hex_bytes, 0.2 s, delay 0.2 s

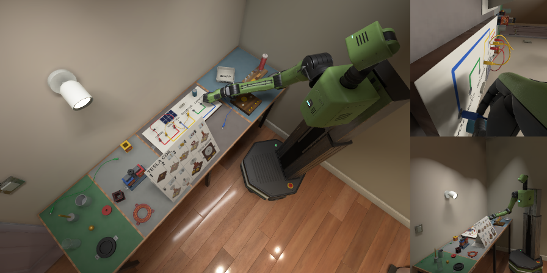R 11 1184 881, -61 53 59, -70 -1 -71, 0, tips 15 35 107, 19 54 108, 6 45 63, -10 43 55. Base. Camera 1238, 1 90 44, 100 -1 0

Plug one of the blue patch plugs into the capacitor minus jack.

80B7FD7FC7F87F87F8FFF800800800800800800800800800800800800800800800
